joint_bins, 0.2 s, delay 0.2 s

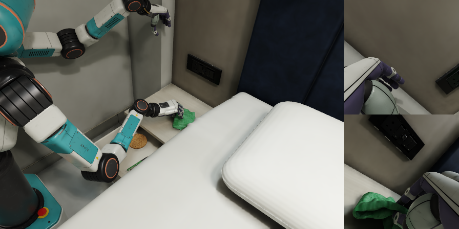R joints 41 14 -29 86 -42 -54 69, 735 -191 175, 50 -21 -84, 77 -33 54, 5, tips 16 41 121, 21 61 122, 4 62 122, -13 56 119, -27 57 108. L joints 91 1 -35 77 9 -88 34, 819 0 512, 26 0 -97, -97 0 -26, 60, tips 15 -10 122, 21 -85 123, 4 -85 123, -12 -86 120, -27 -87 105. Torso joints 36. Camera 28 -778 1035, 55 48 -69, 69 -73 4

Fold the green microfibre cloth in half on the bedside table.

119 130 125 134 121 126 135 0 128 128 128 128 128 128 128 128 128 128 128 128 128 128 128 128 128 128 128 128 128 128 165 128 128 128 128 128 128 128 128 128 128 128 128 128 128 128 129
